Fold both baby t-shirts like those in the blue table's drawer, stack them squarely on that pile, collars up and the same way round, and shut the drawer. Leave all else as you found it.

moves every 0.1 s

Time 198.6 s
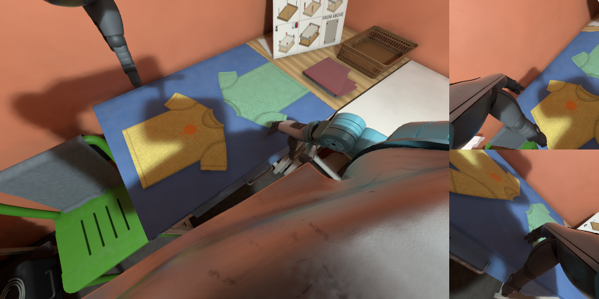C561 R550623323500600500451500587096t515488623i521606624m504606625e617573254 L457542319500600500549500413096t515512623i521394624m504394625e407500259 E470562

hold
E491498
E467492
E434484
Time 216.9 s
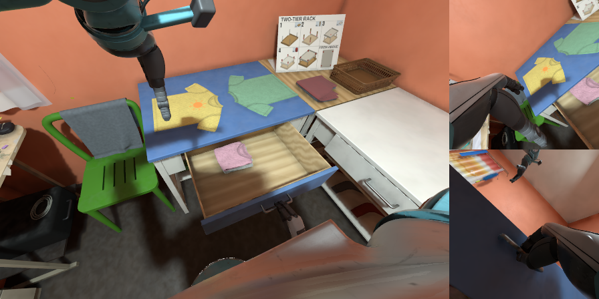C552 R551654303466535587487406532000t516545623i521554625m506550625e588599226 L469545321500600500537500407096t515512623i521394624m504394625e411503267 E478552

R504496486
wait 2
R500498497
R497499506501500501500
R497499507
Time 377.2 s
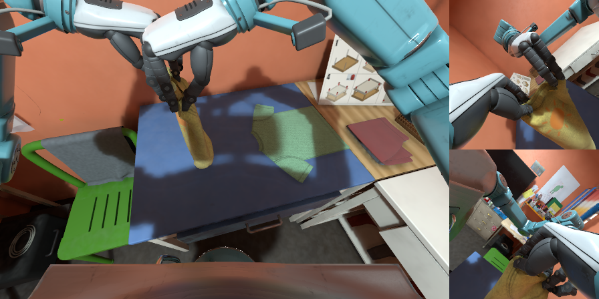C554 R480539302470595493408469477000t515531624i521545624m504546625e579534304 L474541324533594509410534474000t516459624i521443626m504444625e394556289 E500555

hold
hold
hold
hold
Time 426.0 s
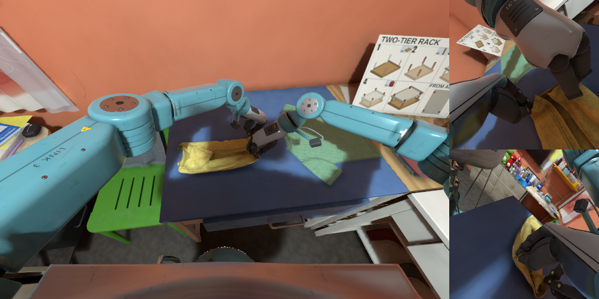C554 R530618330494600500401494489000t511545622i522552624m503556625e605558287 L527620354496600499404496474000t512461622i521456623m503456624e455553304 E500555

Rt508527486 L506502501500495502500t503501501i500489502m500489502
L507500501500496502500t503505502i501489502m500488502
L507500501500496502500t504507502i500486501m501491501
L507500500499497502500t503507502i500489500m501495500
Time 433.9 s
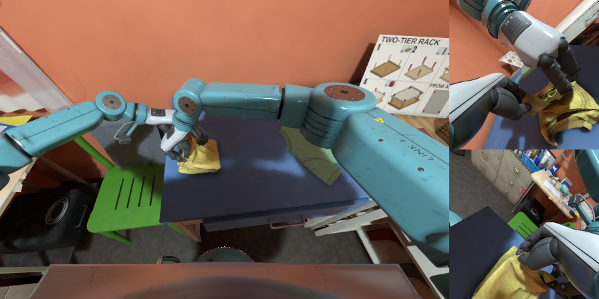C554 R467611322523597502403523488000t511545622i522552624m503556626e547549304 L463610345533594509409534476000t517454622i522442626m505448624e386561279 E500555

R484522498501500498500 L484522498501500495500
R485520499501500498500e478516491 L486521498501500496500
R490513499 L491513499
L496505500500500499500
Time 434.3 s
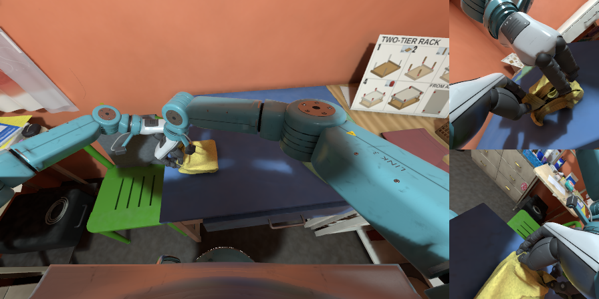C554 R462618321525597503404526489000t511545622i522552624m503556626e538555301 L457618345538592510411539476000t517454622i522442626m505447624e386566275 E500555

L500500500
L500501499500500500500
L500500500
hold
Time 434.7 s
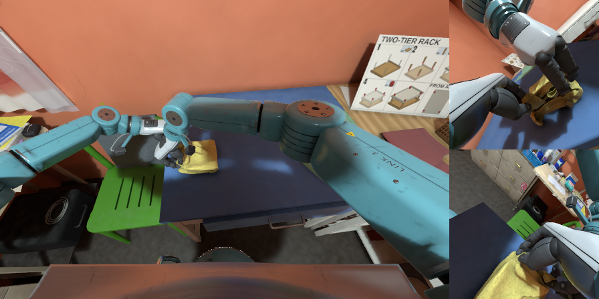C554 R461618321525597503404525489000t511545622i522552624m503556626e538555301 L457618345538592510411540476000t517454622i522442626m505447624e386567275 E500555

hold
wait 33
R497505499 L497505500
R494509499 L495509499
R494508499500500501500t506519491i498486493m502491495 L495508499500500502500t501482491i498518492m499505497
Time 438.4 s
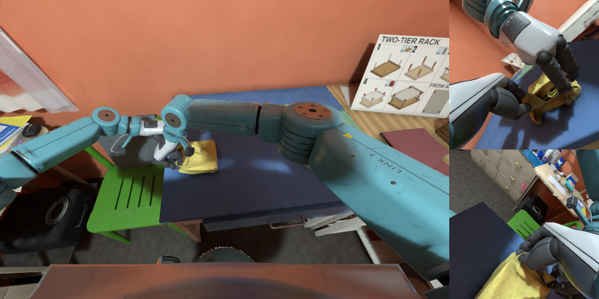C554 R460620321525597503404525489000t511545622i522552624m503556626e537556300 L456620345538592510411539476000t517454622i522442626m505448624e386567275 E500555

R495503499500500503500t505504499i499497498m502497498 L495503500499500504500t500498499i499508497m499499500e499493503
R496500500499500504500t504487503i499510501m501506500 L496500500499500505500t499514502i499496499m499490501
R496500500499500504500t504490503i498505501m500501500 L496500500499500504500t498511503i499500500m500494502
R496501499499500504500t504485502i499509501m500507500 L496501499499500504500t499516502i499493500m500491501
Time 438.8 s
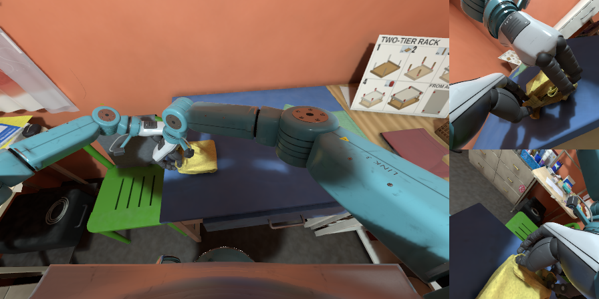C554 R458621321521598502403521488007t515537624i521559625m504559625e537557300 L454621345533594509409534476007t515463624i521441625m504441625e386565276 E500555

R496501499500500505500t501495500i500503500m500502500 L495501499498500505500t499506501i500497500m500497500
R496501500500500505500t500493500i500506500m500507500 L496500500498500505500t500508500i500492500m500493500
R496501500499500505500t499491500i500510500m500510500 L495499500499500505500t500508500i500491500m500491500
R492500499499501508500t499491500 L492500499498500508500i500492500
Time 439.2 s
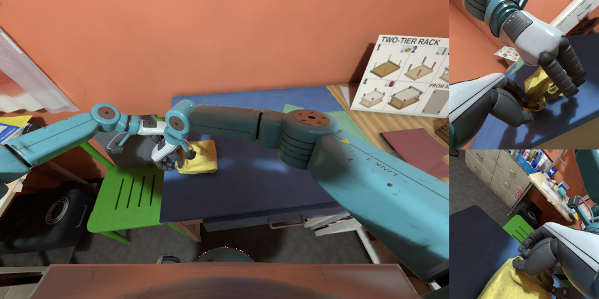C554 R456621320514599502402514488023t516528624i521566625m504566625e538559300 L452621344526596507407527475026t515474624i521433625m504433625e385563277 E500555

R489500499499502511500 L488500499497500510500
R488500498499503513500 L486500498497500511500
R490498498499503512500 L487497498497500511500
R499484495499503509500 L495485499498502507500
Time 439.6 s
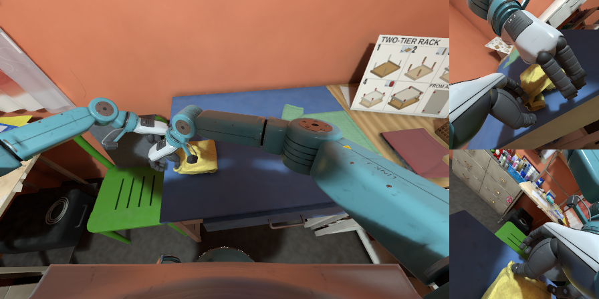C554 R451621320498600500400498492035t515522624i521572625m504572625e542564299 L446621343511599503404512474034t515478624i521429625m504429625e384558278 E500555

R511470493499503505500 L504472500499503503500
R517461492500503503500 L509464501500504501500
R521463491500504503500t500503500i500497500m500497500e532483510 L510466500500504500500t500502500i500498500m500498500e500484507
R533477493499504502500t500506500i500495500m500495500e542489507 L517479498500503500500t500505500i500496500m500496500
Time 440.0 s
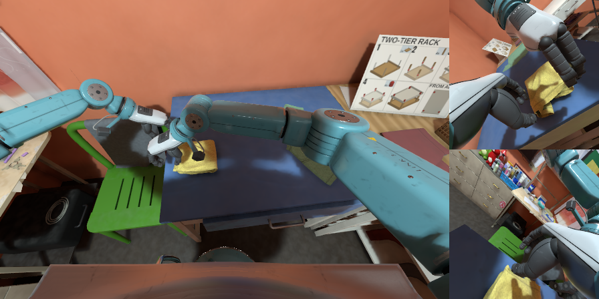C554 R457607316491600501400491497034t515522624i521571625m504571625e554559303 L448608344509600503403509479035t515478624i521428625m504428625e384553280 E500555

R546491495499505502500i500495500m500495500e552497501 L525494496499502501500
R554499496499505501500t500505499i500497499m500498499e557502495 L530502496499502502500
R555500496500505501500t501513497i500491498m500496499e557501490 L530502496
R555500496500505501500t500501500i500498500m500499500e556500486 L530503495500502502500
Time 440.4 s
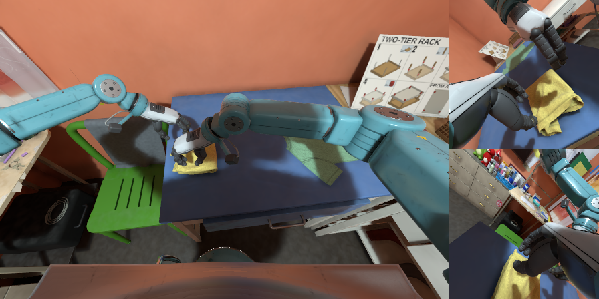C554 R474604314489599501401489503022t515529624i521566625m504567625e577558301 L458607342507600502402507482042t515482624i521425625m504425625e387552284 E500555

R554500497500505501500t501505498i500496499m500497499e555499481 L529503495
R555500497499505502500t500494502i500504501m500501501e553497477 L530502495500502502500
R555500496499505502500i500503501 L530502495
R554500496499505501500m500501501 L530503495500502501500
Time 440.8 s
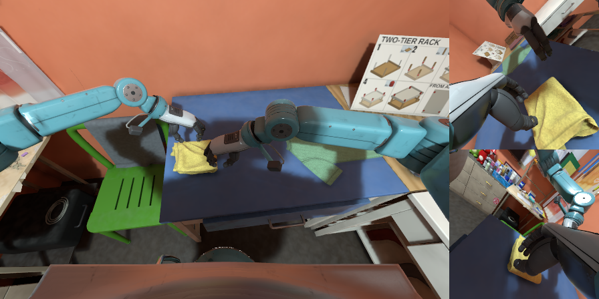C554 R500604313486599502402486512020t515530624i521565625m504565625e599557291 L471608340504600501401504484043t515482624i521425625m504425625e394552290 E500555

R554500496500504501500 L529503495499502501500
R554500496500505501500t500499500 L529502495499502502500
R554499497500505501500 L529502495500501502500
R554500497500505501500 L530502495500501502500
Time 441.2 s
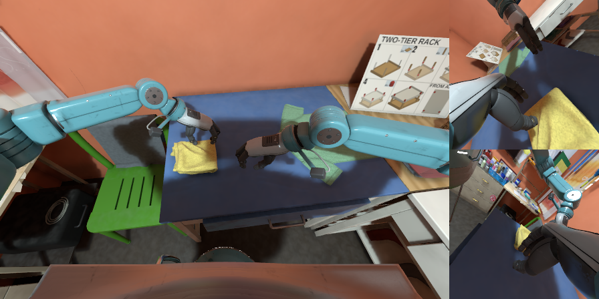C554 R519604311484599504403484518022t515528625i521565626m504566625e618554276 L482609338502600500401502487043t515482624i521425625m504425625e401553295 E500555

R551500497500505501500 L528502496500502501500e520498511
R533500497 L517501498
L506500499
R500501500499500500500 L500501500
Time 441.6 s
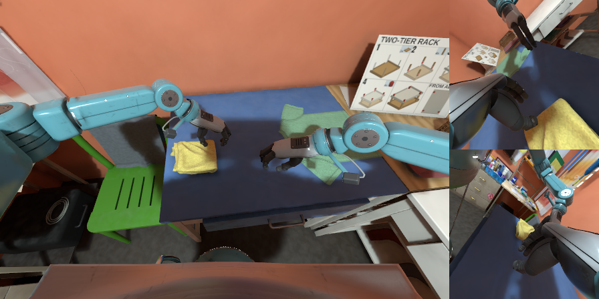C554 R536604310483598505404482523023t515528625i521565626m504566625e626550264 L491610337501600500401501488043t515482624i521425625m504425625e407553298 E500555

L500501500500500500500
hold
L499505499500500503500t501497500
L497515498499500507500t501492499i500504499m500502499
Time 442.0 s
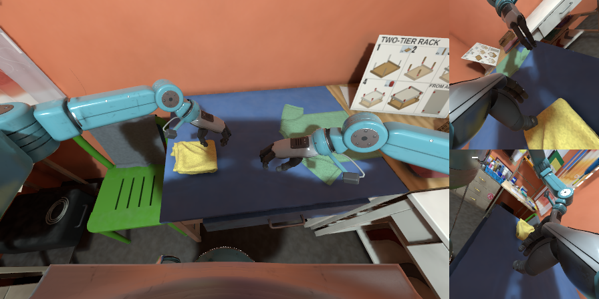C554 R536604310483598504404482523023t515528625i521565626m504566625e626550265 L491611336499600500401499488042t515482624i521425625m504425625e407553298 E500555

L497523497499500511500t500497500i500502500m500502500
L497525496498500512500t500496500i500502500
L497527497499500509500t501490498i500506499m500504499
L498531499499500505500t500502500i500501500m500501500
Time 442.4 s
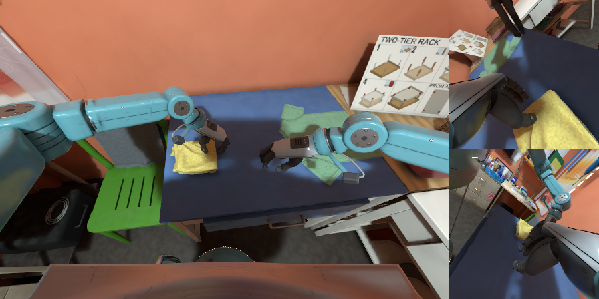C554 R536604310483598504404483523023t515528625i521565626m504566625e626550265 L489621335485599498402485488031t515475624i521429625m504427625e412554300 E500555

L499526499t500502500i500498500
L498513499t500499500i500500501m500501500
L497504500t500500501i500501501m500501501
L496501500t500499501i500504501m500504501
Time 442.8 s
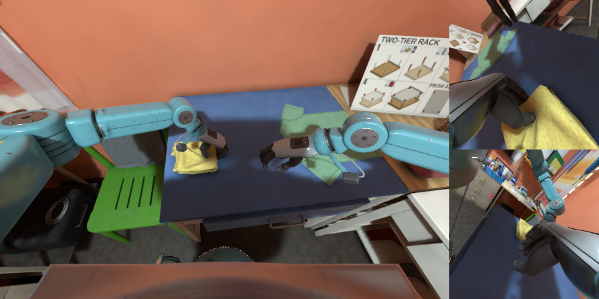C554 R536604310483598504404483523023t515528625i521565626m504566625e626550265 L488627335483599498402483489030t516474624i521429625m504429625e414558299 E500555

L497501500t500498501i500505500m500504500
L496501499t500497500i500506499m500506499
L496501499t501487496i500510497m500505498
L496501500t502475491i499517494m500509497
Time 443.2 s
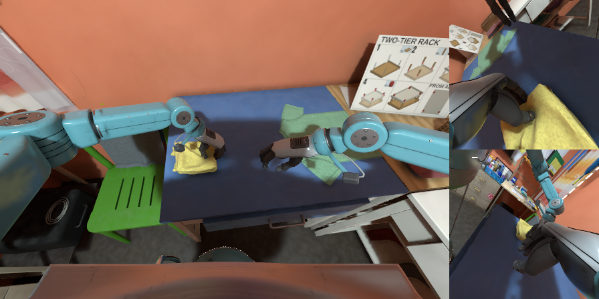C554 R536604310483598504404483523023t515528625i521565626m504566625e626550265 L487628334483599498402483488019t515469624i521436625m504434625e412558299 E500555

L498501500t503469486i499520492m501510496
Lt503477489i499515494
Lt503480491i499515494m500506498
Lt503480491i500516494
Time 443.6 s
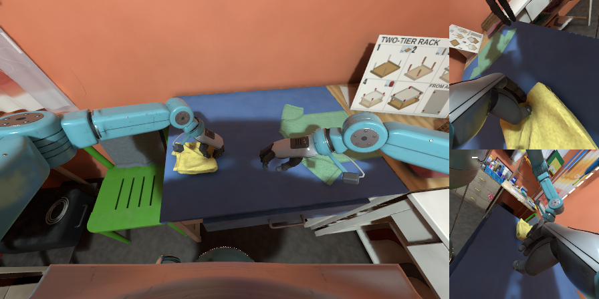C554 R536604310483598504404483523023t515528625i521565626m504566625e626550265 L486628334483599498402483488002t516458620i520441623m505440622e412558299 E500555

Lt503479490i500517493m500506498
Lt503478490i500519493m500507498
Lt503478489m500508498
Lt503477489i499520492
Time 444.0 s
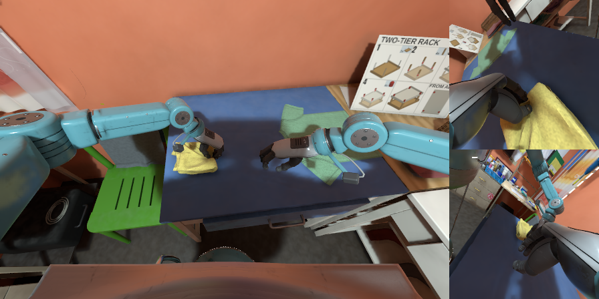C554 R536604310483598504404483523023t515528625i521565626m504566625e626550265 L486628334483599498402483488001t517458621i522442624m504442624e412558299 E500555

L499499500t502476488i498520492m501509497
L498487500501500498500t502475488e492492500
L497474500501500495500i496520491m501509496e486487498
R500499500 L497466500501500494500t502474487
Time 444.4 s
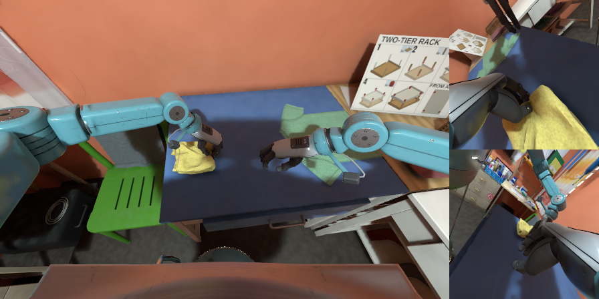C554 R536604310483598504404483523023t515528625i521565626m504566625e626550264 L486622334486599499402486488000t517458622i525444624m504442624e409555298 E500555

L497467500501500494500t502473487m500510496
L498480500
L499493500i495520491
L500499500t503473486i495521491m501511495
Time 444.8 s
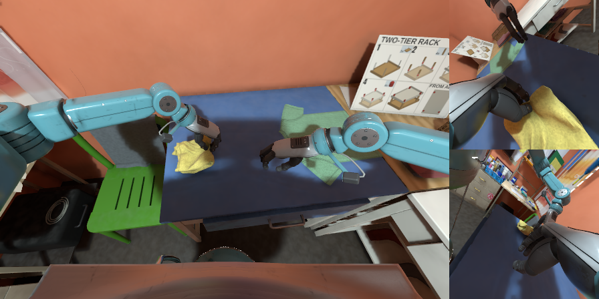C554 R536604310483598504404483523023t515528625i521565626m504566625e626550264 L485614334492600500401492488000t516458622i524443625m504442625e405552297 E500555

hold
Li497522490
Lt504472486m500511495
hold
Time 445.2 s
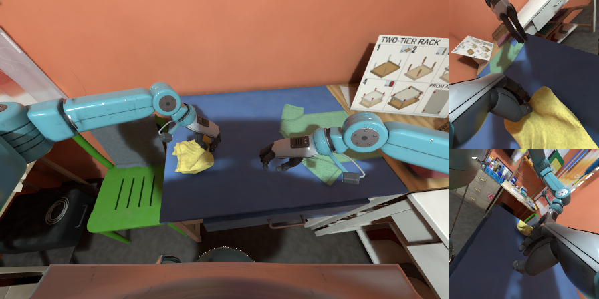C554 R536604310483598504404483523023t515528625i521565626m504566625e626550264 L485614334492600500401492488000t516458623i525444625m504443625e405552297 E500555

Li495521490
Lt503471485m501511495
hold
Li497522490
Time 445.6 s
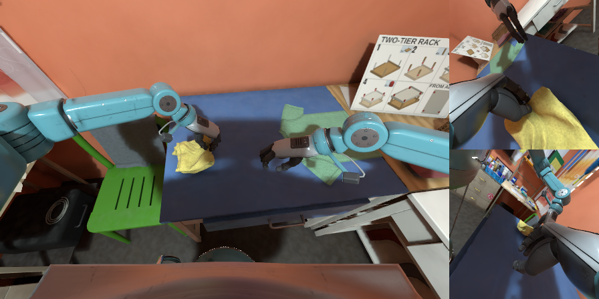C554 R536604310483598504404483523023t515528625i521565626m504566625e626550265 L485614334491600500401492488000t515458623i522444625m504444625e405552297 E500555

hold
R505500500 L494491497500500499500i498523489
R512500500 L485477494500501498500m501511495
R517500499 L478466491500502498500
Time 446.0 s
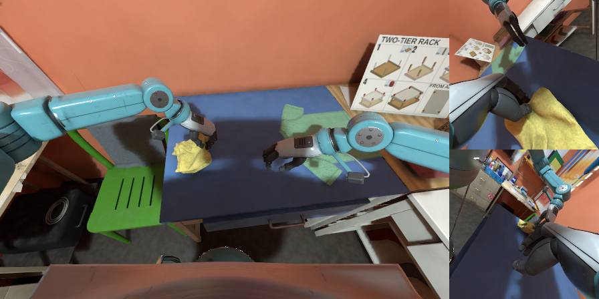C554 R539604310483598504404483523023t515528625i521565626m504566625e627550263 L481608333493600500401493489000t515458623i521444625m505444625e402550296 E500555

R518500499 L477464490500503498500t505470485
R519500499500500501500 L487465487500504497500
R519500500501500504500 L504466483500505497500e492485497
R519501499502500505500 L517466479500506497500e500485503
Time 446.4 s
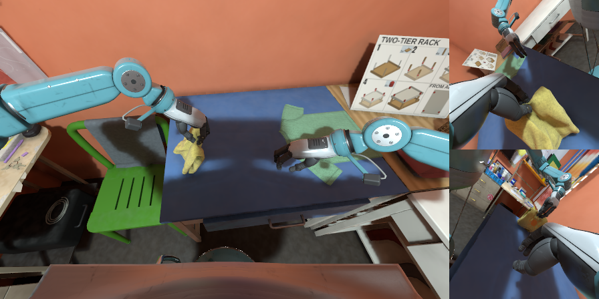C554 R547604309480598505405479523023t515528625i521565626m504566625e630548257 L479593327497600501400497495000t515458623i521444626m505444625e394544292 E500555

R520501499501500506500 L521467478499506497500i498524489m500512494e504486505
R516501499501500505500 L524475477499506497500
R511501499501500504500 L528488476499505497500t504470484
R508502498501500503500 L532497475500504498500
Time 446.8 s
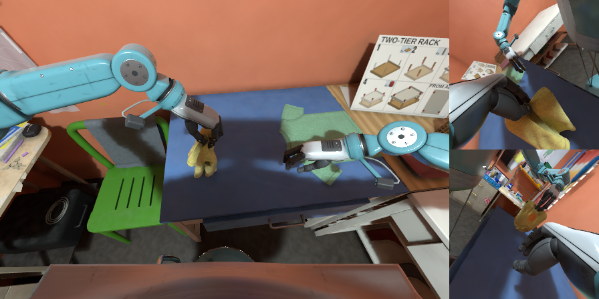C554 R552604309473596507407472522023t515528625i521565626m504566625e632546251 L489585317501600500400501503000t515458623i522444626m504444625e397541294 E500555

R507502498501500503500 L533499475500504498500
R507502498500500503500 L534499475500504498500
R507502497500500503500 L533499474499504498500
R507502497501500503500 L533499474499505498500e524498512
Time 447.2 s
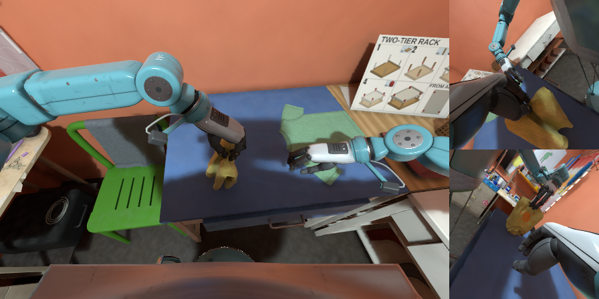C554 R555605308469595507408468522023t515528625i521565626m504566625e633545248 L503584306504600500400504509000t515458623i522444626m504444625e406541299 E500555

R507501498501500503500 L533499475500505498500
R505501499 L525499481500503498500
hold
L502500498
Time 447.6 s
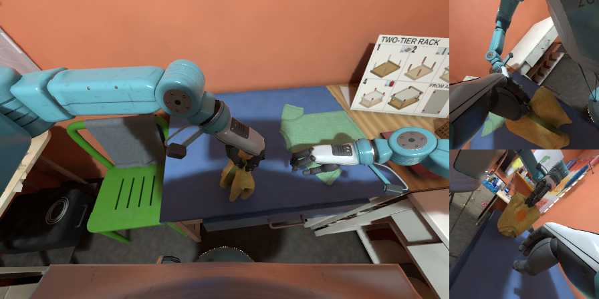C554 R557605308467594508409466522023t515528625i521565626m504566625e633545246 L511584300505600499401506512000t515458623i522444626m504444625e414541303 E500555

hold
hold
hold
hold
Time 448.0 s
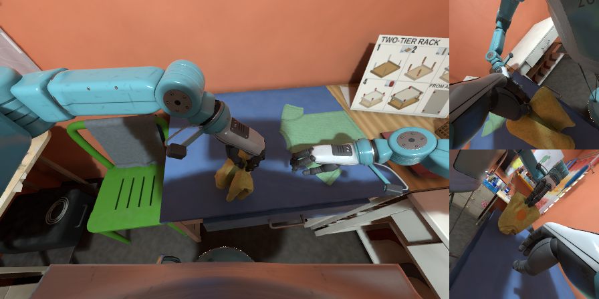C554 R557605308467594508409466522023t515528625i521565626m504566625e633545246 L512584300506600499401506512000t515458623i522444626m504444625e414541303 E500555

hold
hold
hold
hold
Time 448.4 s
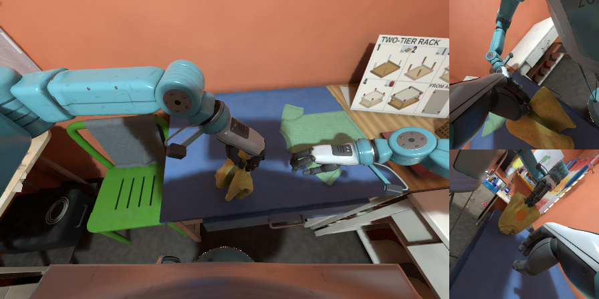C554 R557605308467594508409466522023t515528625i521565626m504566625e633545246 L512584300506600499401506512000t515458623i522444626m504444625e414541303 E500555

hold
hold
hold
hold
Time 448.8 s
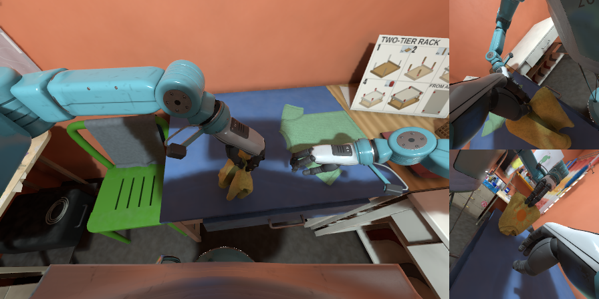C554 R557605308467594508409466522023t515528625i521565626m504566625e633545246 L512584300506600499401506512000t515458623i522444626m504444625e414541303 E500555

hold
hold
hold
hold
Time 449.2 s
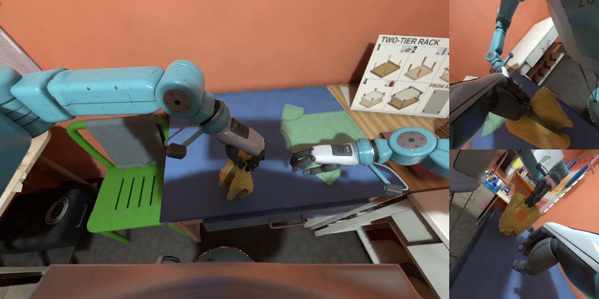C554 R557605308467594508409466522023t515528625i521565626m504566625e633545246 L512584300506600499401506512000t515458623i522444626m504444625e414541303 E500555

hold
hold
hold
hold
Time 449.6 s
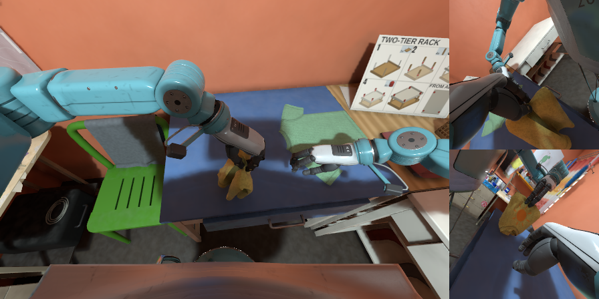C554 R557605308467594508409466522023t515528625i521565626m504566625e633545246 L512584300506600499401506512000t515458623i522444626m504444625e414541303 E500555

hold
hold
hold
hold
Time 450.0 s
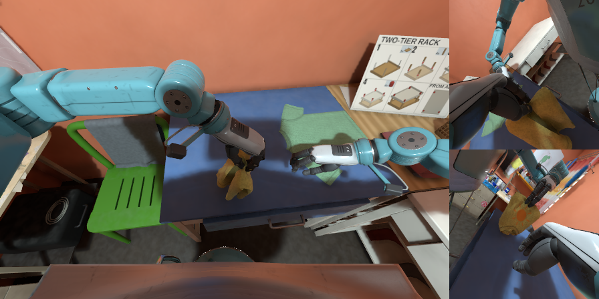C554 R557605308467594508409466522023t515528625i521565626m504566625e633545246 L512584300506600499401506512000t515458623i522444626m504444625e414541303 E500555

hold
hold
hold
hold
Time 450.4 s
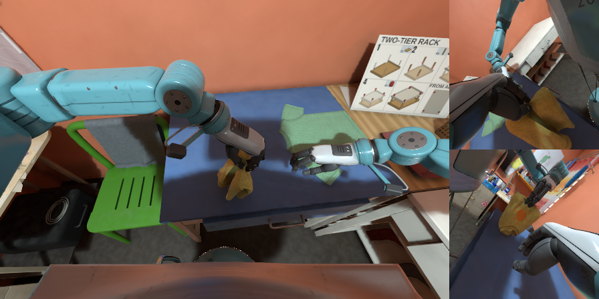C554 R557605308467594508409466522023t515528625i521565626m504566625e633545246 L512584300506600499401506512000t515458623i522444626m504444625e414541303 E500555

hold
hold
hold
hold
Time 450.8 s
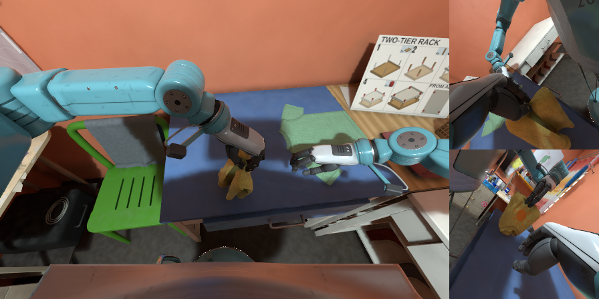C554 R557605308467594508409466522023t515528625i521565626m504566625e633545246 L512584300506600499401506512000t515458623i522444626m504444625e414541303 E500555

hold
hold
hold
L508503499
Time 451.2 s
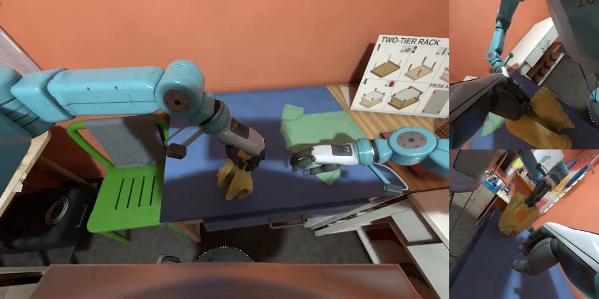C554 R557605308467594508409466522023t515528625i521565626m504566625e633545246 L512584300506600499401506512000t515458623i522444626m504444625e414541303 E500555

L517506498
L522508498
L518509498
L500512500500500497500
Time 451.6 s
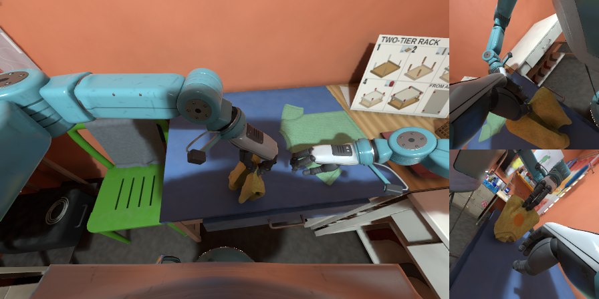C554 R557605308467594508409466522023t515528625i521565626m504566625e633545246 L519588299506600499401506512000t515458623i522444626m504444625e421543305 E500555

L481515502500500495500
L469518504500500494500
L468519504500500494500
L469521504499500493500e463515479
